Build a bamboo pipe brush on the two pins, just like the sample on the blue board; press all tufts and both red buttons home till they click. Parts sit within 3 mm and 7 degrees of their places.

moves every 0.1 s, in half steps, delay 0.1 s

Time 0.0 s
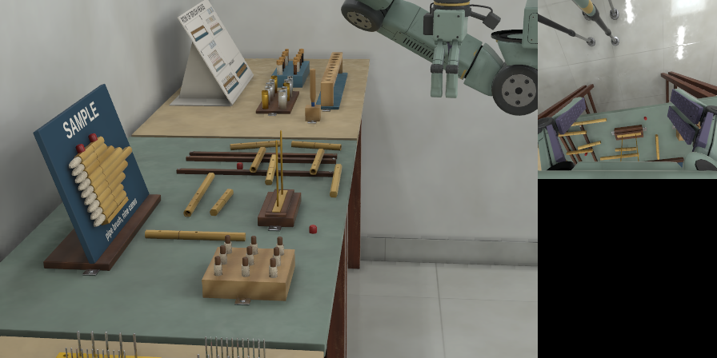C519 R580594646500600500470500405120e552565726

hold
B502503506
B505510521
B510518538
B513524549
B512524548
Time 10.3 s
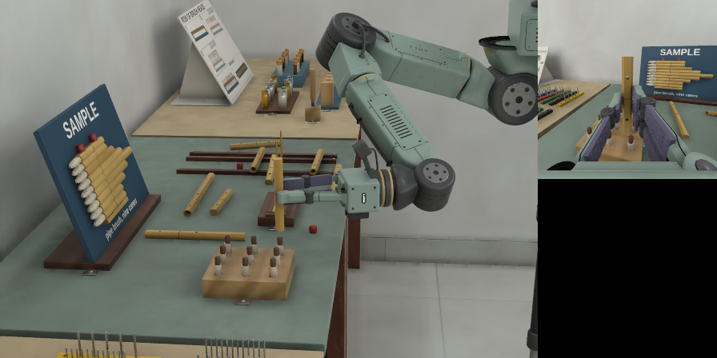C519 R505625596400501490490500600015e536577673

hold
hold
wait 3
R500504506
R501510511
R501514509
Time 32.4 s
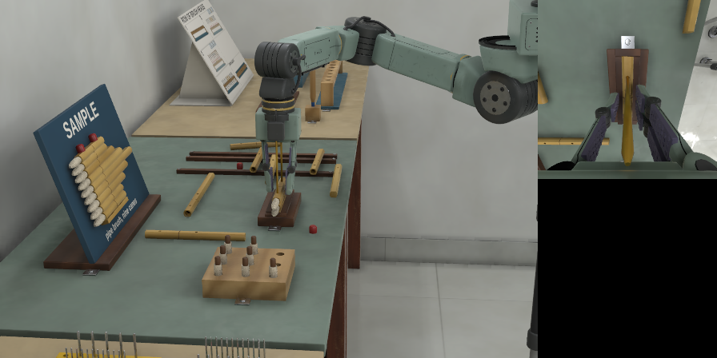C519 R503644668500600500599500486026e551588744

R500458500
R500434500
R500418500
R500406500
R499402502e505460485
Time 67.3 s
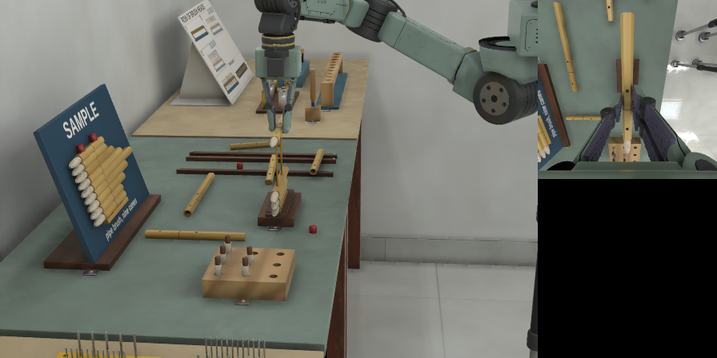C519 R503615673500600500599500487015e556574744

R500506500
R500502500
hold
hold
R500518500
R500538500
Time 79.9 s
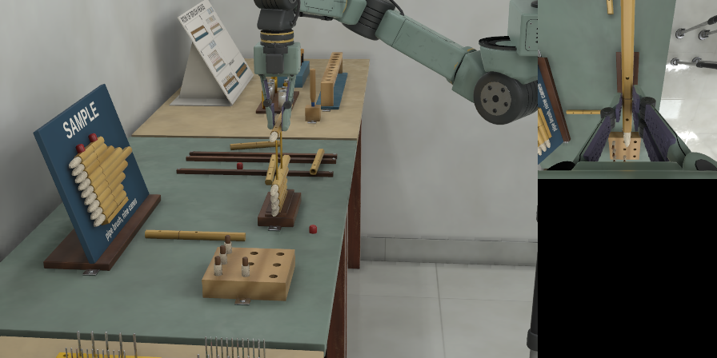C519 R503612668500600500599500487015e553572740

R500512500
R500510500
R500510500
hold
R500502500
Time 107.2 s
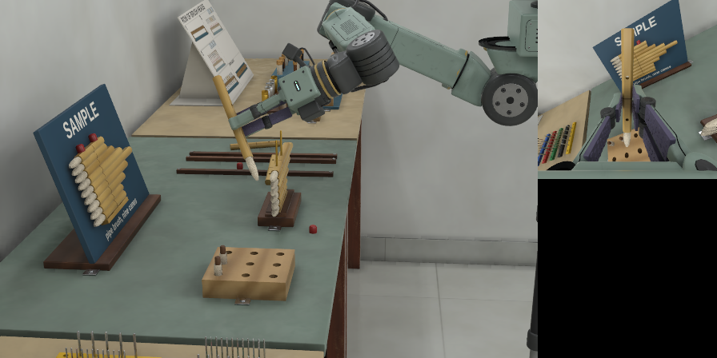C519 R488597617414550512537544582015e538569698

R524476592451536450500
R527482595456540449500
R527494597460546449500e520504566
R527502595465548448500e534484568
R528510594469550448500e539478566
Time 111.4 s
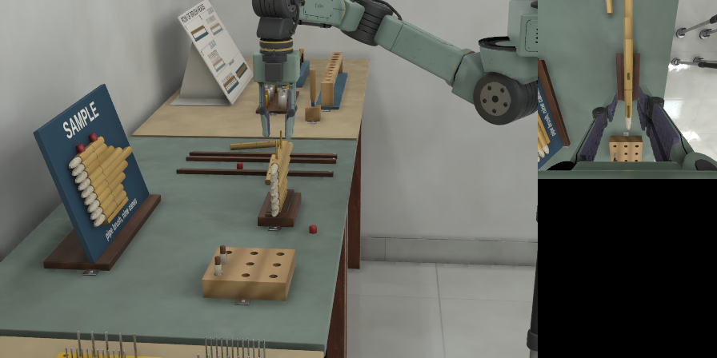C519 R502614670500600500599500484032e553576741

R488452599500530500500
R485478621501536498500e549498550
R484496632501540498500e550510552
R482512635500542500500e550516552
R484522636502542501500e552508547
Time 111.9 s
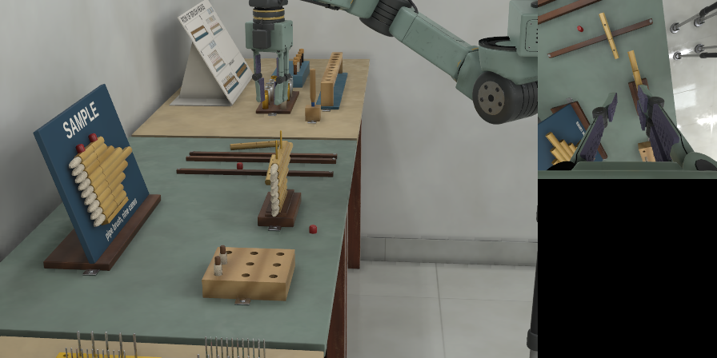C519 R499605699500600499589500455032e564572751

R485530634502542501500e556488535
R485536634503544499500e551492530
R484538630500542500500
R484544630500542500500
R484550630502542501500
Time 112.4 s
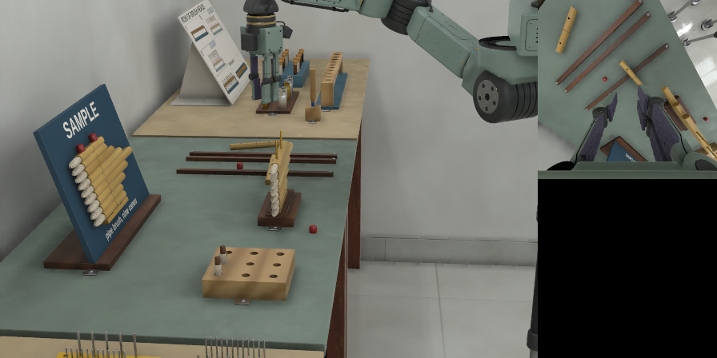C519 R495614735500600499565499424032e577574761

R484552625502542501500
R484556625502542501500
R484562623502542501500
R486568620502538501500
R485572609502532501500
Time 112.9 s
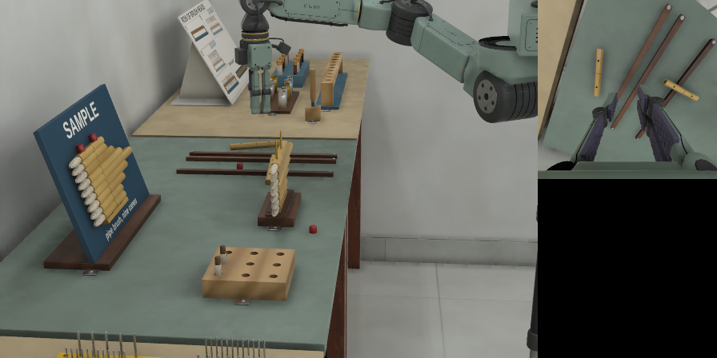C519 R491629768501600499532499405032e580581766

R487570584502522501500
R491564554504510501500
R494548525
R497534508501500503500
R498522499
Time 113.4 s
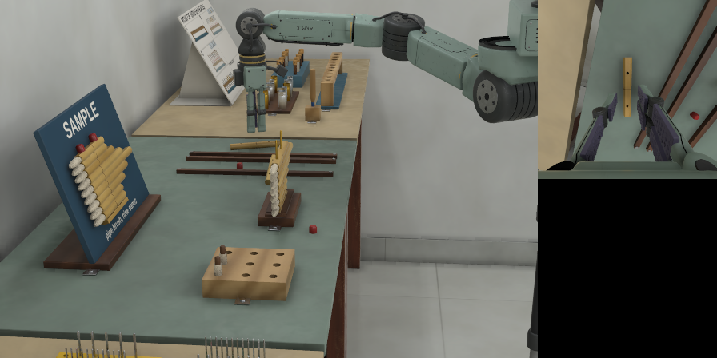C519 R489645784500600500519500402032e577590767

R501514498
hold
hold
hold
R498514499
R496530499
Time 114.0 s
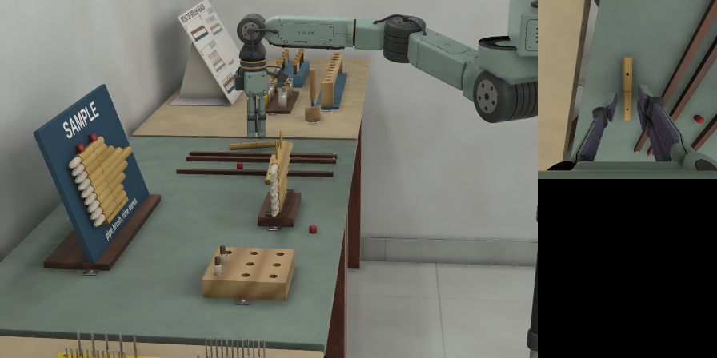C519 R489647784500600500519500402032e577591767

R499536497
R501530498500500500495
R500522500
R500512500
R500506500
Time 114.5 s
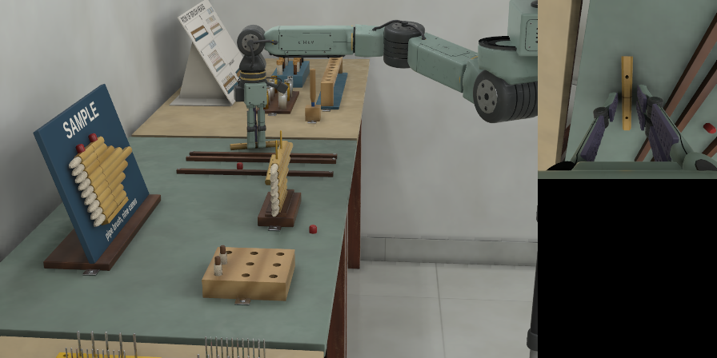C519 R488655784500600500519500402028e577595768

hold
R500500500500500500473
hold
hold
hold
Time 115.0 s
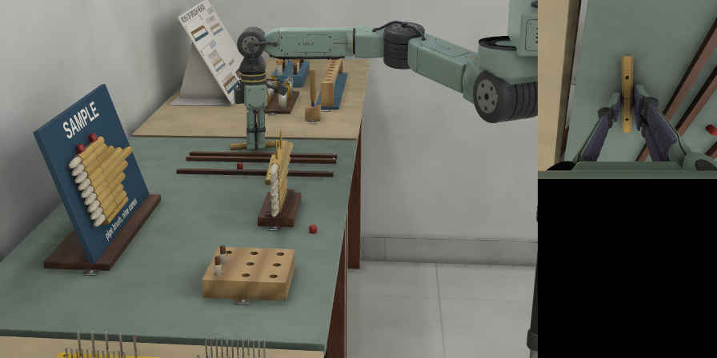C519 R488655784500600500519500402017e577595768

hold
hold
hold
hold
R500486500
R499468497
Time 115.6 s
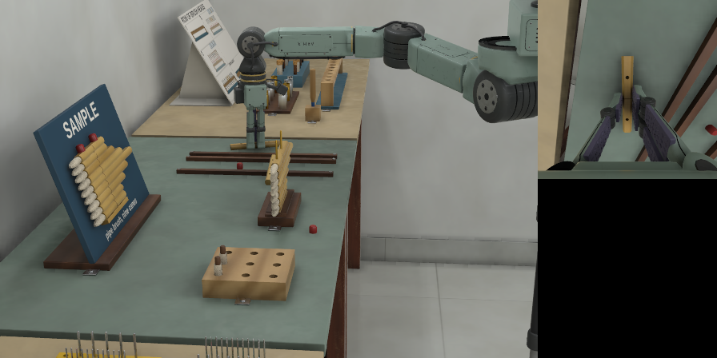C519 R488655784500600500519500402015e577595768

R499442485501496503500
R499426466503490505500e515468501
R499418432504478512500e527464507
R496422404507466517500
R495430382511454523500
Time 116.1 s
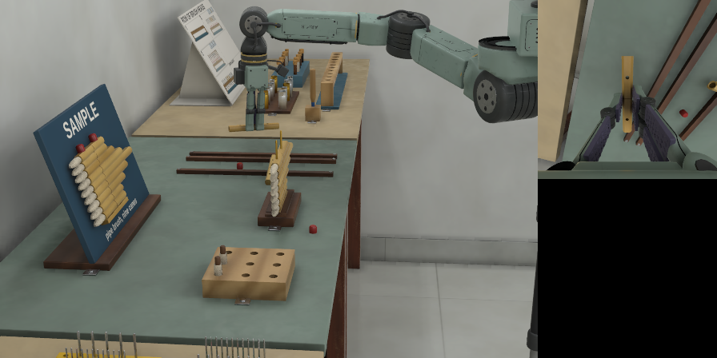C519 R488640776495600502527503404015e581588768

R493440374515446526500
R495450368518442529500
R493458367522442528500
R493464367525444527500e504480495
R494466365529446527500e490482491
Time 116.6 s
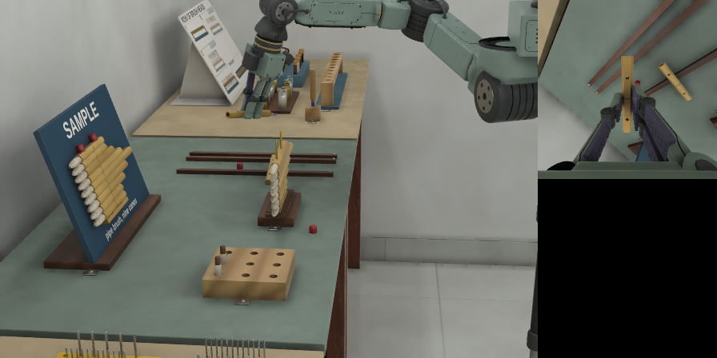C519 R487625743468594510564529429015e590579769

R493470361534446526500e468498487
R493474363536448525500e451506482
R495478363539452523500e435514474
R495478363543454523500e416522462
R493480363546456521500e406512446
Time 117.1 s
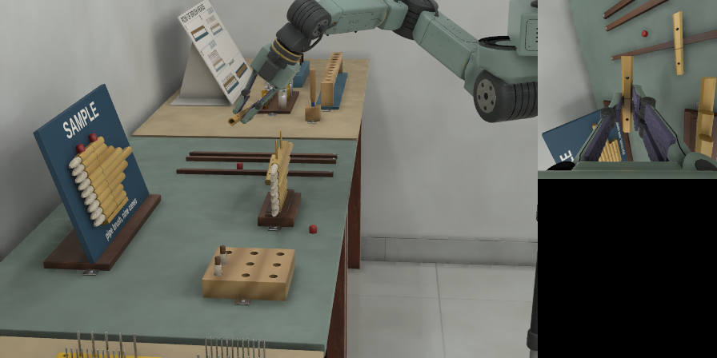C519 R485617707442580516577560479015e580578765

R494482359547458522500e401504429
R495486363549462523500e402500415
R497486358554462522500e406480395
R494488359556466521500e410478377
R495490361557470519500e421478369
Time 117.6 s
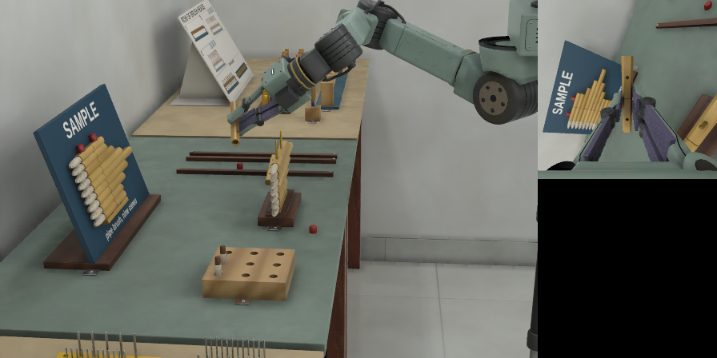C519 R484613670421557521561570537015e554578744

R496494360559474520500
R496496360561476520500
R496498360563478519500
R496502360564482517500
R497506362562488516500
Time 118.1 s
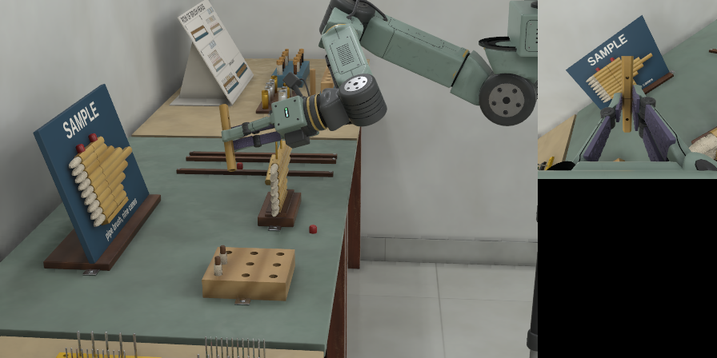C519 R482611633407528525536544582015e538570705

R497514362558490517500e505504333
R497524368548494514500e515518347
R497534377537496510500e518538365
R496548404524498504500
R496554442510498501500
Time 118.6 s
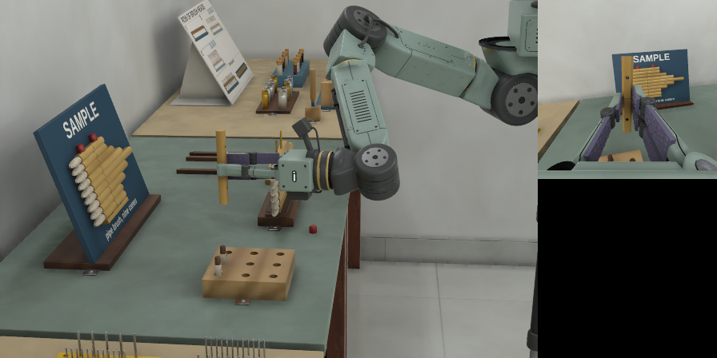C519 R482615597404502527527505596015e540574662

R498550474
R497540495
R497530503
R499522504501500498500
R499518502
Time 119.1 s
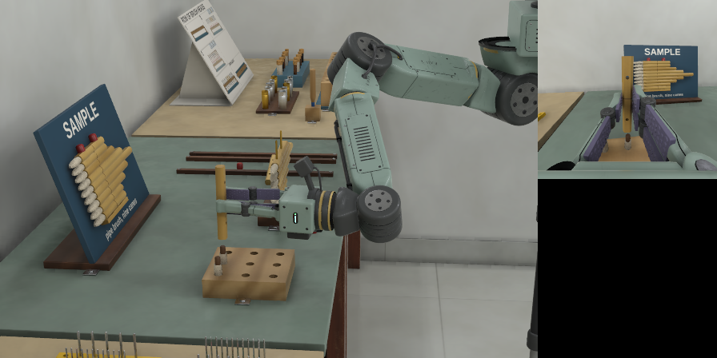C519 R481626589403500526526500597015e540583653

R500516500
R500514500
R500512500
hold
hold
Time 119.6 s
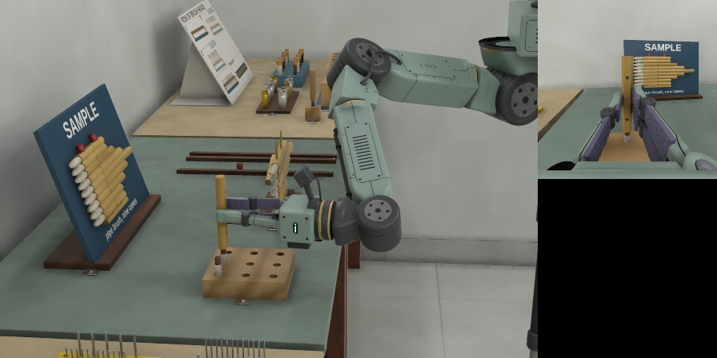C519 R481630589403500526526500597015e540586652

hold
R500508500
R500516500
R500516500
R500510500
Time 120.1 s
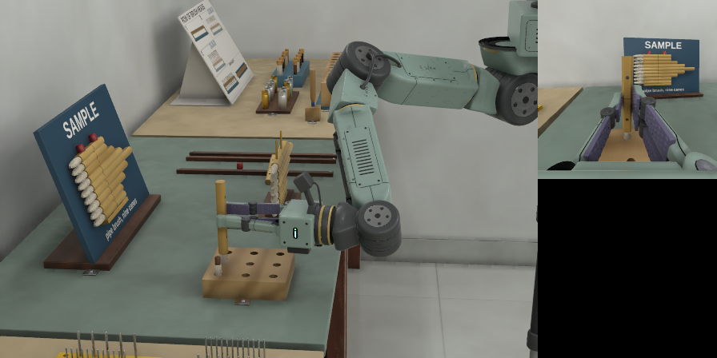C519 R481633589403500526526500597015e540587652

R500508500
hold
hold
R500494500
R500476500
R500450500
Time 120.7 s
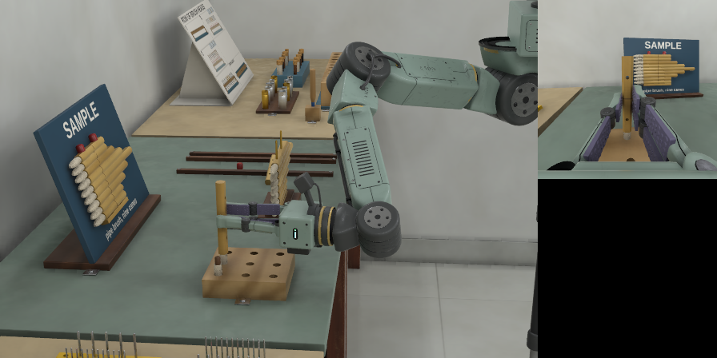C519 R481632589403500526526500597015e540587651

R501430503496500499500
R503412511486500491500
R504404525474502483500e503430556
R510402547456506473500e500428582
R517414564442510464500
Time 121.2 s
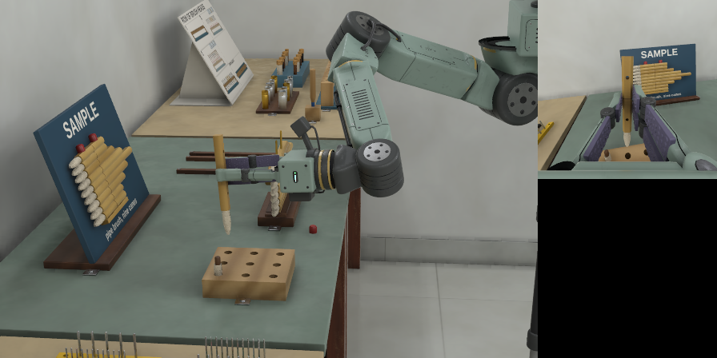C519 R482611592404512525527511596015e540574660

R519430582438516458500
R520444591440522459500
R524456601442528458500
R527466604445532456500
R527478608446536455500
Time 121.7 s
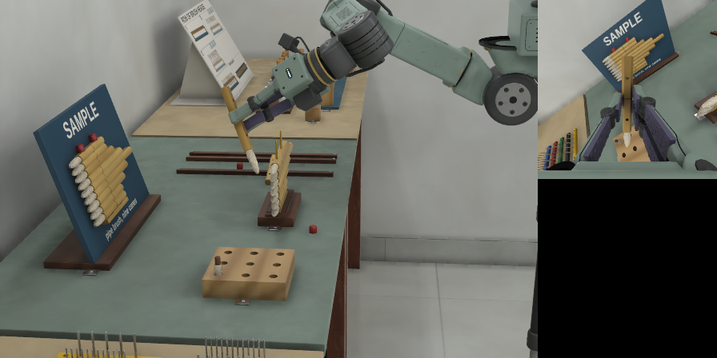C519 R488594616422559521553545572015e539565690

R527486610452538455500
R525496614455544451500e515516595
R528502613458548448500e524508592
R529512609465548448500e534498587
R530524607471550448500e543492586
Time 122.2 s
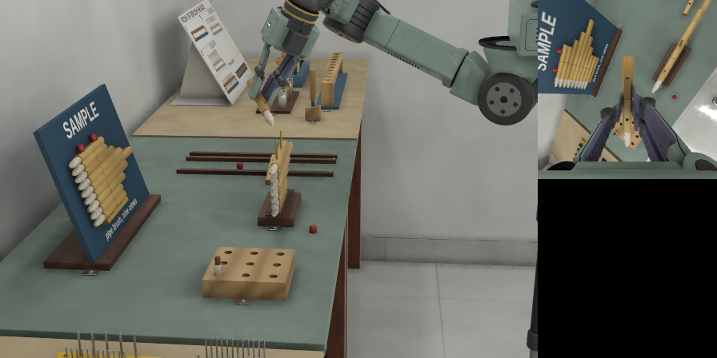C519 R496592644461592510590536526015e542569717

R528538600476548452500e538502576
R524552592481544456500e537508571
R514564566488530466500e525518552
R508566539494518479500
R504554514
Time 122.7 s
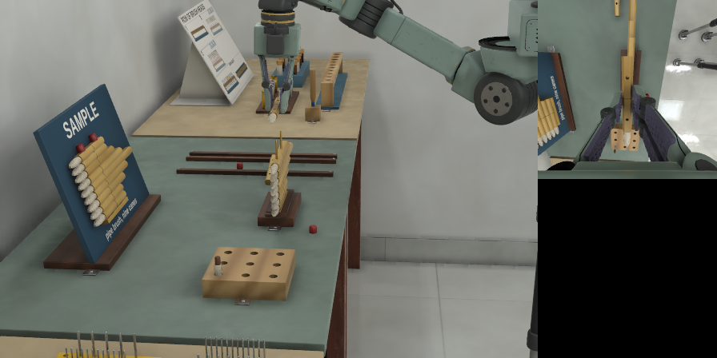C519 R502604667498600500599502488015e552571736

R503542505501502498500
R501530503
R499522502
R498518499
R500514500
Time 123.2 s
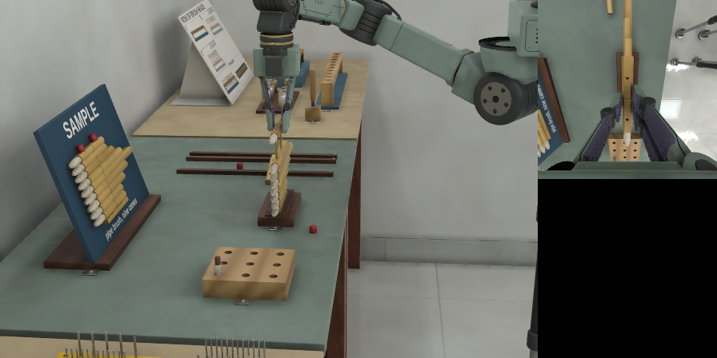C519 R503613668500600500599500486015e552575740

R500510500
R500508500
R500506500
hold
hold
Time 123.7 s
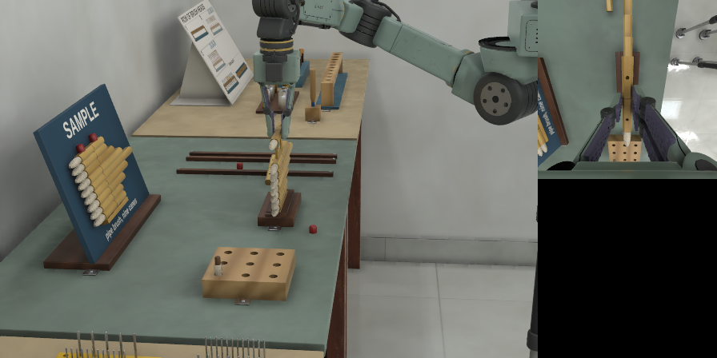C519 R502616668500600500599500486015e552577740

R500522500
R500540500
R500540500
R500524500
R500514500
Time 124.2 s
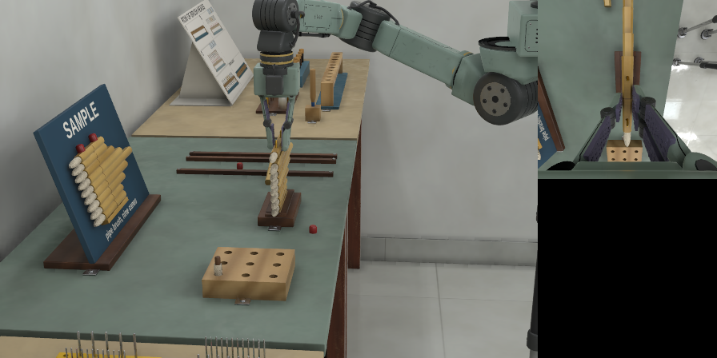C519 R503622668500600500599500486015e551579741

R500508500500500500511
hold
hold
hold
hold
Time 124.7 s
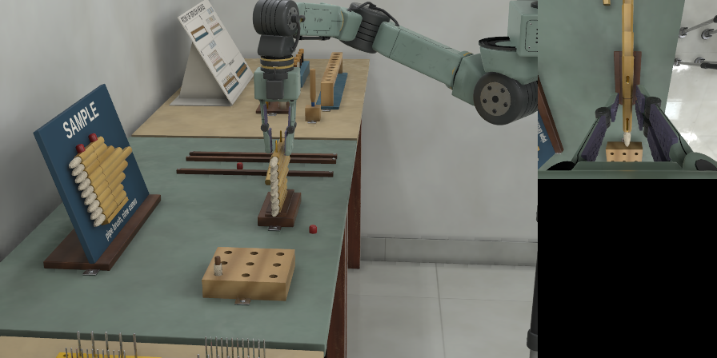C519 R503624668500600500599500486026e551580742

hold
R500480500500500500506
R499458502500498500500e500488494
R500434506500480500500
R499422515500458500500
R498420533500434500500e518462502
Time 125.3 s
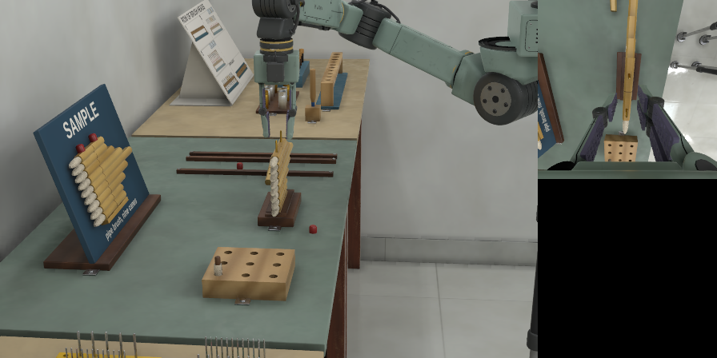C519 R502614669500600500600500496032e552578741

R496428551500412500500e523470512
R496452568502404501500e528482524
R495472578500400500500e531496533
R493492584500400500500e540494539
R494506587500398500500e539502540
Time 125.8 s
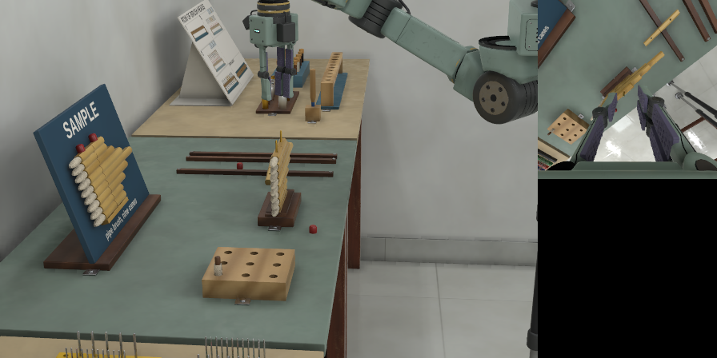C519 R501600685500600499571501571032e558572745

R495520585502398501500e539508540
R494530580502400501500e538510538
R494540576502402501500e534518537
R495546572500400500500e537516535
R496554570500398500500e533526534
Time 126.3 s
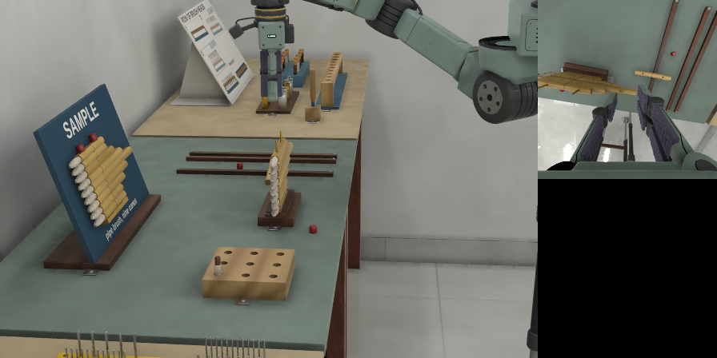C519 R500607707500600500486500599032e568574756

R496558564500400500500e530520529
R496566558500400500500e525530527
R496572551502398501500e525528525
R497580541499402502500e520530521
R498580533500412500500
